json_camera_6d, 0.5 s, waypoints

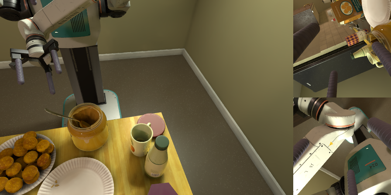R -401 -340 591, -8 67 73, -97 13 -22, 116. L -318 -50 560, 40 81 -42, -6 49 87, 105. Camera 649, 8 -67 -73
{"right": {"position": [-0.401, -0.340, 0.591], "rotation": [0.245, 0.728, -0.640, -0.966, 0.129, -0.224], "gripper": 0.116}, "left": {"position": [-0.318, -0.050, 0.560], "rotation": [-0.914, 0.326, -0.244, -0.059, 0.486, 0.872], "gripper": 0.105}}

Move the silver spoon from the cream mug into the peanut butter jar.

{"right": {"position": [-0.400, -0.341, 0.591], "rotation": [0.246, 0.727, -0.641, -0.966, 0.129, -0.224], "gripper": 0.116}, "left": {"position": [-0.319, -0.059, 0.557], "rotation": [-0.914, 0.326, -0.243, -0.059, 0.485, 0.872], "gripper": 0.116}}
